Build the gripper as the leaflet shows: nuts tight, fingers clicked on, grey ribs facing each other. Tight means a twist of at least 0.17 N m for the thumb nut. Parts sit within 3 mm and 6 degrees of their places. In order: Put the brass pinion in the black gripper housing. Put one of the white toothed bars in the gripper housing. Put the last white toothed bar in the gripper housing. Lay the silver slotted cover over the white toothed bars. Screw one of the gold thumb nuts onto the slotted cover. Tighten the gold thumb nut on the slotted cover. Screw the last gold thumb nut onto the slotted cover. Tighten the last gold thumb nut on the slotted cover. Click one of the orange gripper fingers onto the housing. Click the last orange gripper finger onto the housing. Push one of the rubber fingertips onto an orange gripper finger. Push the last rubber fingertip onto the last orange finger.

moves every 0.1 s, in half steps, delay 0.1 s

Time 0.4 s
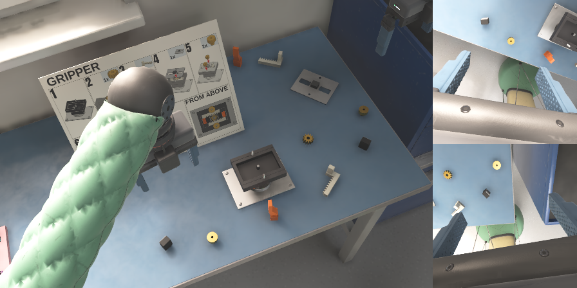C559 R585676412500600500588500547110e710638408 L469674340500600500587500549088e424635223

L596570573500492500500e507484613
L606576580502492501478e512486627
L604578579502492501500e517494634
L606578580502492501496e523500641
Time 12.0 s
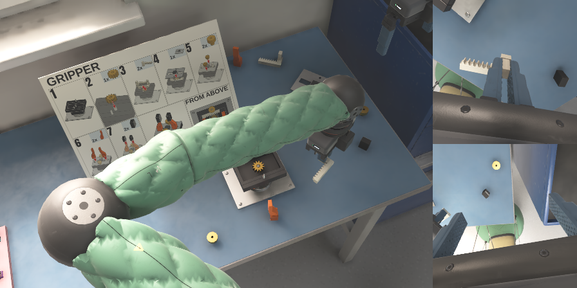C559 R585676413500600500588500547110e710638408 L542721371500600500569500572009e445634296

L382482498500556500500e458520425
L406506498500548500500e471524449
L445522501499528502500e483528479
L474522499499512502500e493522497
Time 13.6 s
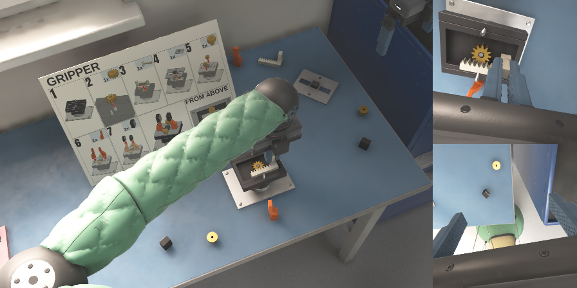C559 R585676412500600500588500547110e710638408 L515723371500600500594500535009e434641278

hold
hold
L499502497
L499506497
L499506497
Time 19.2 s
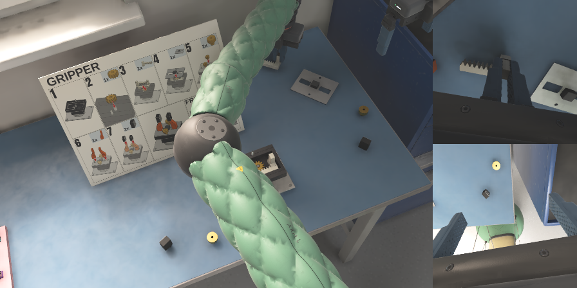C559 R585676413500600500588500547110e710638408 L526737459499600501589501454009e484661341

L463426379498582499500e410460428
L466424374498586499500e414466423
L466426374498588499500e418472416
L464428373497590501500e423478414
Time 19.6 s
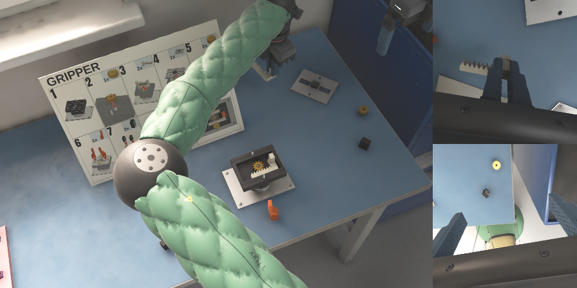C559 R585676412500600500588500547110e710638408 L519723434500600501547501412009e463651324

L464438373497590501500e428484412
L463454370497590501500e432492409
L464472373498588499500e435502406
L464488373498588499500e440514406
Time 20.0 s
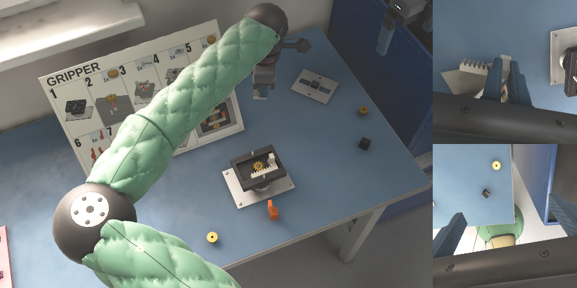C559 R585676412500600500588500547110e710638408 L512712408500600501484501401009e446645303

L464496373498590499500e443520403
L466498374497588501500e450522404
L465504376499586502500e455520402
L467512386500580500500e459522402
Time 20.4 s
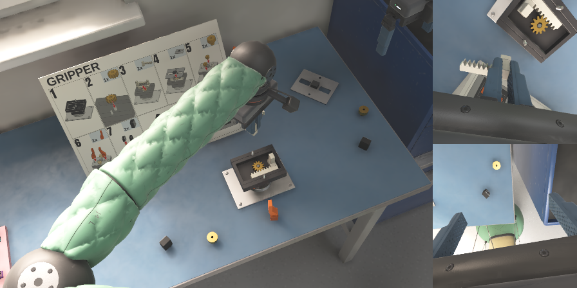C559 R585676412500600500588500547110e710638408 L504711382500600501428501431009e433647280

L475524411498562499500
L485536442497540501500
L493534472497520501500
L498524490
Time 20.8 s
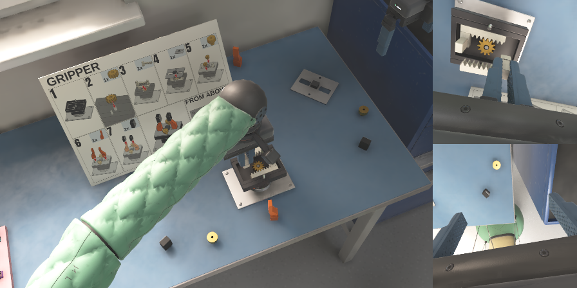C559 R585676412500600500588500547110e710638408 L499717366500600501407500464009e427652264

L501510498
hold
hold
hold
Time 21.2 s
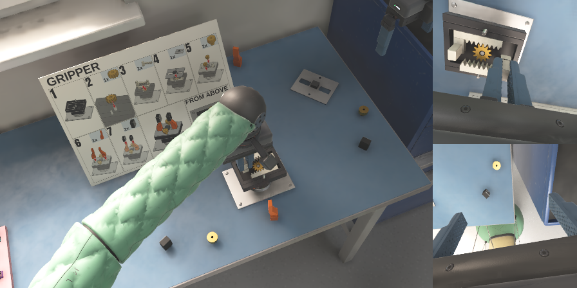C559 R585676412500600500588500547110e710638408 L499720365500600500406500465009e426653263

hold
hold
L502498501
hold
hold
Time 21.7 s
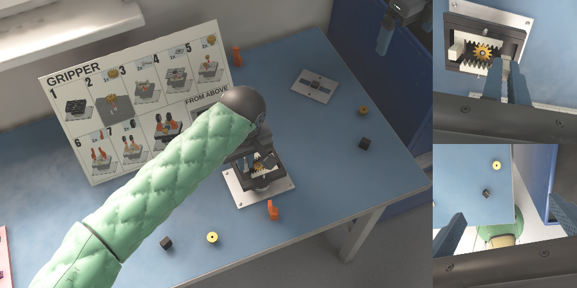C559 R585676412500600500588500547110e710638408 L499720366500600500406500465009e426653263

L501498498
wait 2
L501502498
L501506498
L501508498
L501508498
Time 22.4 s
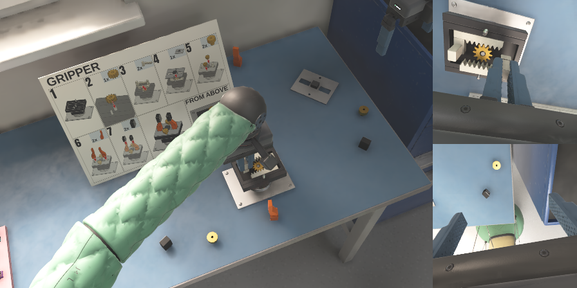C559 R585676412500600500588500547110e710638408 L499721366500600500406500465009e426654263

L501508498
L501508498
hold
hold
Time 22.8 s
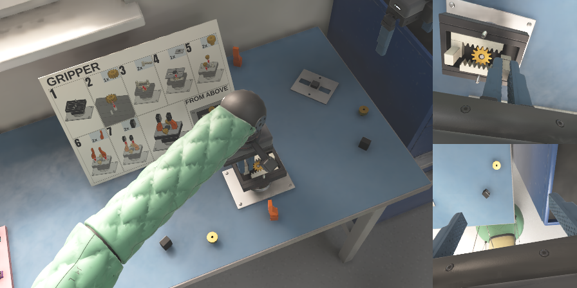C559 R585676412500600500588500547110e710638408 L499723366500600500406500465009e426655263

hold
hold
L501502498
L501508498
L501508498
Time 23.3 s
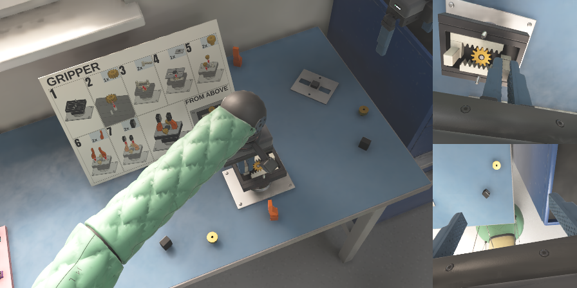C559 R585676412500600500588500547110e710638408 L499724366500600500406500465009e426656263

hold
L501500498
L501502498500500500513
hold
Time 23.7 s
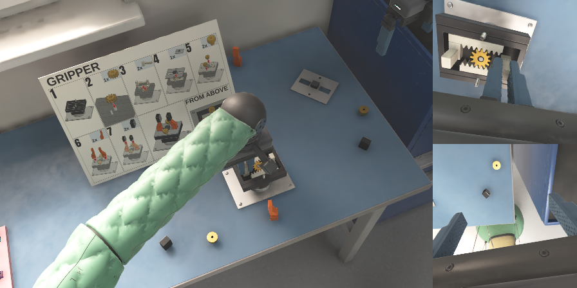C559 R585676412500600500588500547110e710638408 L499725366500600500406500465012e426656264

hold
hold
hold
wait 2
L501482498
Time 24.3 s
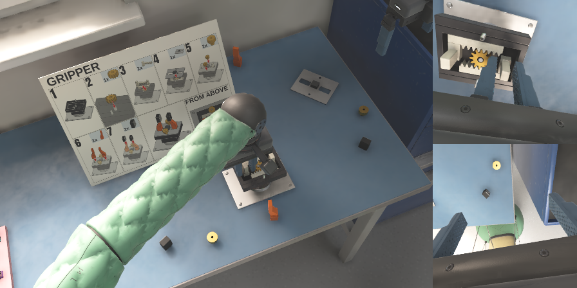C559 R585676412500600500588500547110e710638408 L499726366500600500406500465022e426656264

L502464501e502484505
L509438513501496498500e509474519
L521422530500492500504e516466541
L543430560500484500500e530468578
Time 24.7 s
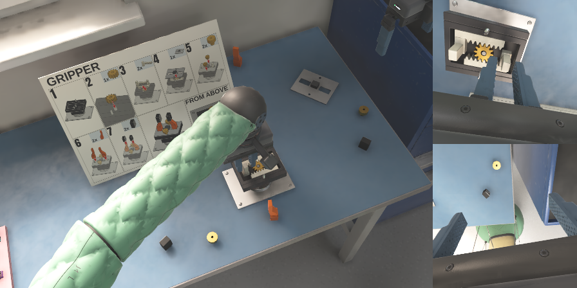C559 R585676412500600500588500547110e710638408 L500719367500600500407501464022e427653264

L560452585500478500505e542476605
L570476601500476500500e552486621
L575490605500474500504e559494624
L573496604502474501500e565498621
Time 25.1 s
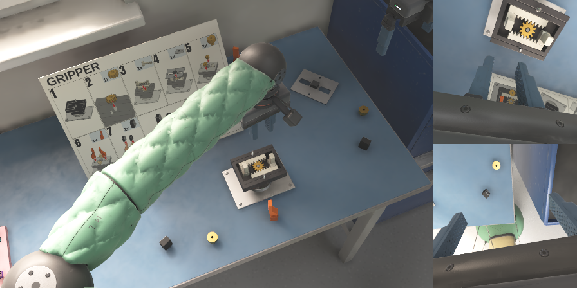C559 R585676413500600500588500547110e710638408 L511708383501600500413500451030e435646283

L572498602502474501500e571500617
L574508603502472501500e577508615
L572522602503472499500e579520609
L571550603503474499500e583536607
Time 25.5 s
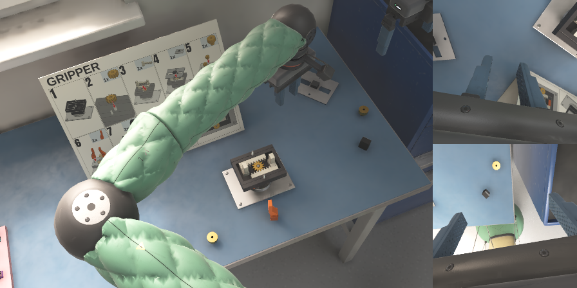C559 R585676413500600500588500547110e710638408 L527709406500600500424500435034e449645307

L569574603500474500500e588552605
L568590600502474501500e592562600
L563590593502476501500e593560589
L548568568503482499500
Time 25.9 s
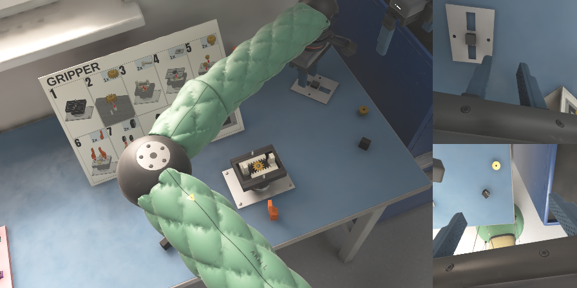C559 R585676413500600500588500547110e710638408 L544726431500600499440500420034e472655332

L529540542503488499500
L511518518
hold
L499498497
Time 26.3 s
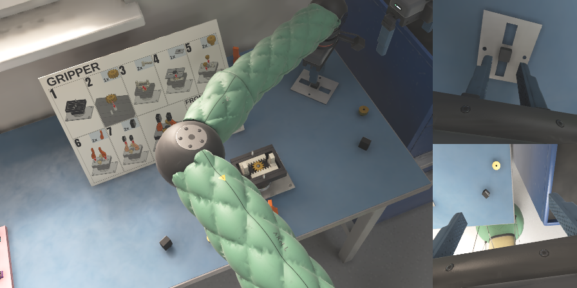C559 R585676413500600500588500547110e710638408 L550734439501600500446500416034e477659337

hold
hold
hold
hold
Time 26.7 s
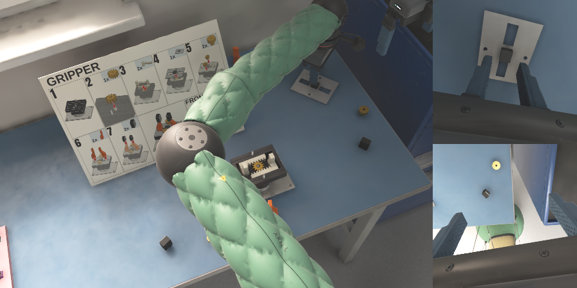C559 R585676413500600500588500547110e710638408 L550734439501600500446500416034e477659337

L497496497
hold
hold
hold
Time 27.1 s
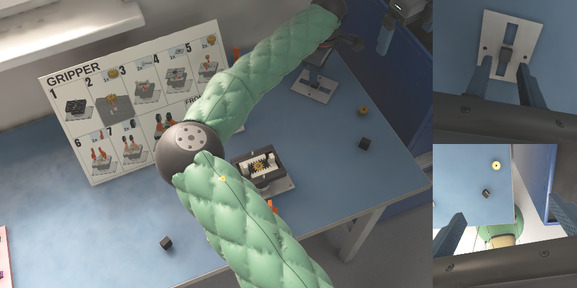C559 R585676413500600500588500547110e710638408 L550734439501600500446500416034e477659336

L499514497
L499530497
L498536495
L499532497
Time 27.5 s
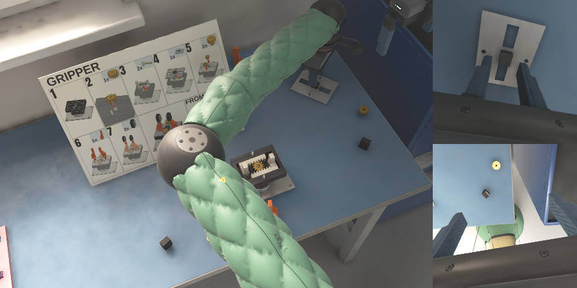C559 R585676413500600500588500547110e710638408 L550739439501600500446500416034e477662337

L499522497e515514511
L499512497e515508511
L499502497e508516506
L499498497502500501466
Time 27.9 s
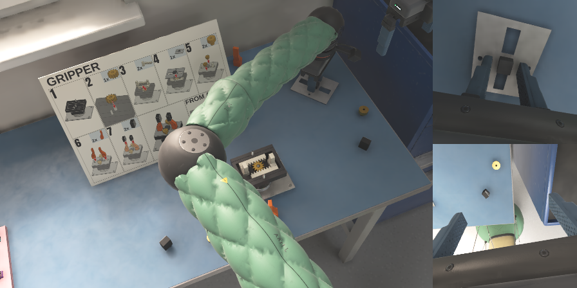C559 R585676413500600500588500547110e710638408 L550743439501600500446500416034e478663337

hold
hold
hold
hold
hold
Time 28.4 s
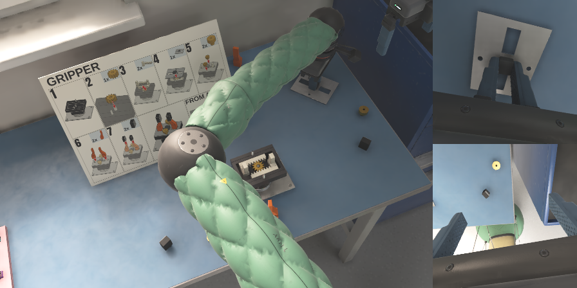C559 R585676413500600500588500547110e710638408 L550743439500600501446501416017e477663337

L492486483500496500500
L481474465500488500500
L462454438500478500500
L449438415498470499500e436466444
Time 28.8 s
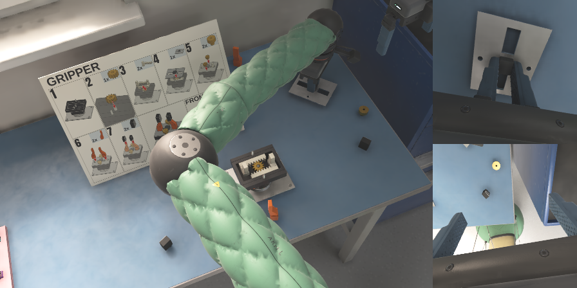C559 R585676413500600500588500547110e710638408 L547740435500600501451501413017e474662334

L439426399498464499500e424460427
L440426397498462499500e426462422
L436426395498460499500e429462416
L438428396498462499500e436462415
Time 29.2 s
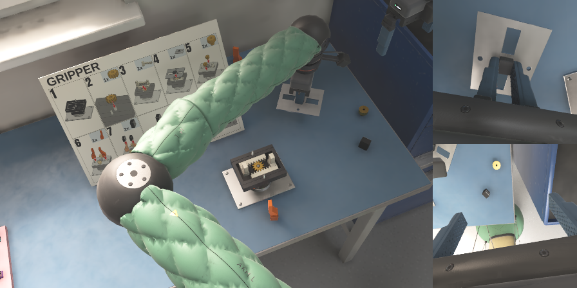C559 R585676412500600500588500547110e710638408 L535726414500600501475501403017e457652318

L437430394498462499500
L437438394498462499500
L437456394498460499500e446484407
L436476395498460499500e450490404
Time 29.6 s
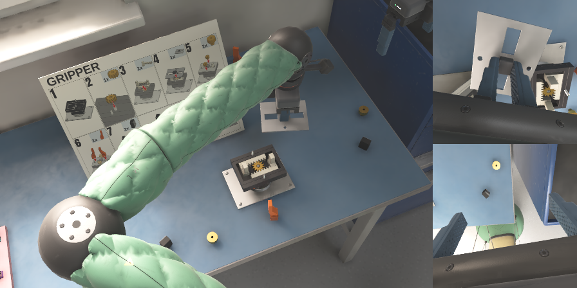C559 R585676412500600500588500547110e710638408 L521713392500600501504501400017e443644297

L441502400498464499500
L444518406497466501500
L456522429499474502500
L473518454500482500500
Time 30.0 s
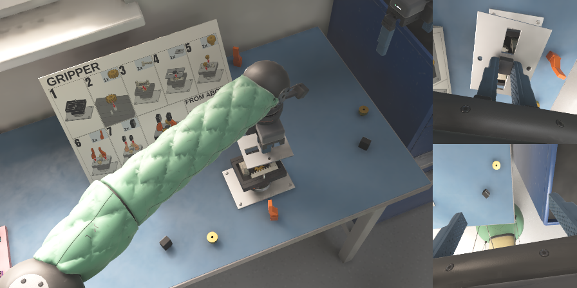C559 R585676412500600500588500547110e710638408 L508714371500600501531501405017e431645272

L487510476
hold
hold
hold
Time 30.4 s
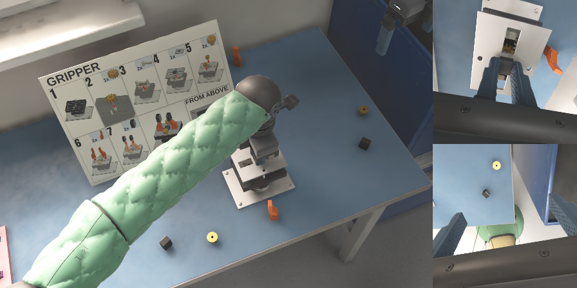C559 R585676412500600500588500547110e710638408 L506716368500600501535500406017e429646269

hold
L501502498
L501506498
L501508498e502506510
L501510498e502504510
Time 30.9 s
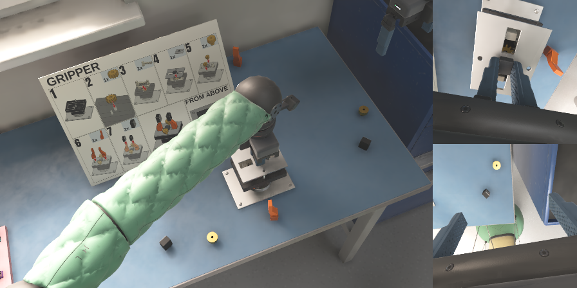C559 R585676412500600500588500547110e710638408 L507717368500600501534500406017e429646269

L501512498
L499512497
L499512497
L501512498
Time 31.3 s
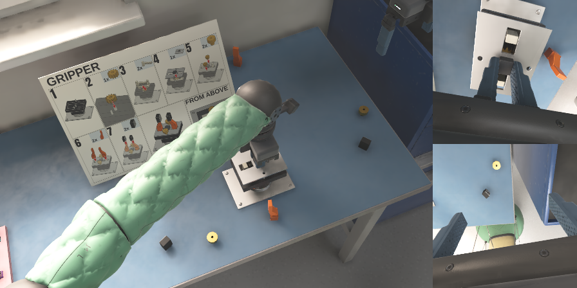C559 R585676412500600500588500547110e710638408 L506720368500600501534500406017e429647270

hold
L501500498
hold
hold
L501502498
